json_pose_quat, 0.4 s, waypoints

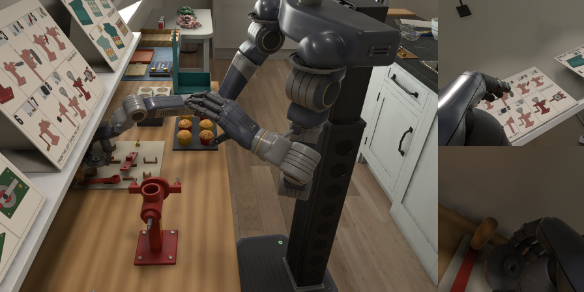R 671 -96 74, 17 5 -98, 96 -22 15, 62, tips 15 10 125, 21 86 126, 4 87 125, -12 81 122, -27 81 109. L 343 233 382, 71 -58 -40, -34 21 -92, 96, tips 15 12 123, 21 -106 124, 4 -106 125, -13 -107 122, -28 -104 102. Base. Camera 434 959 781, -14 -83 -54, -99 16 2
{"right": {"position": [0.671, -0.096, 0.074], "rotation": [0.031, 0.778, 0.623, 0.081], "gripper": 0.062, "thumb": [0.015, 0.010, 0.125], "index": [0.021, 0.086, 0.126], "middle": [0.004, 0.087, 0.125], "ring": [-0.012, 0.081, 0.122], "little": [-0.027, 0.081, 0.109]}, "left": {"position": [0.343, 0.233, 0.382], "rotation": [0.220, -0.378, 0.745, -0.504], "gripper": 0.096, "thumb": [0.015, 0.012, 0.123], "index": [0.021, -0.106, 0.124], "middle": [0.004, -0.106, 0.125], "ring": [-0.013, -0.107, 0.122], "little": [-0.028, -0.104, 0.102]}, "base": [0.000, 0.000, 0.000]}

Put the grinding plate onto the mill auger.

{"right": {"position": [0.589, -0.029, 0.103], "rotation": [-0.121, 0.836, 0.525, 0.105], "gripper": 0.047, "thumb": [0.018, 0.047, 0.116], "index": [0.020, 0.063, 0.123], "middle": [0.005, 0.072, 0.122], "ring": [-0.012, 0.076, 0.121], "little": [-0.027, 0.082, 0.109]}, "left": {"position": [0.342, 0.234, 0.382], "rotation": [0.218, -0.380, 0.745, -0.504]}, "base": [0.001, 0.000, 0.000]}
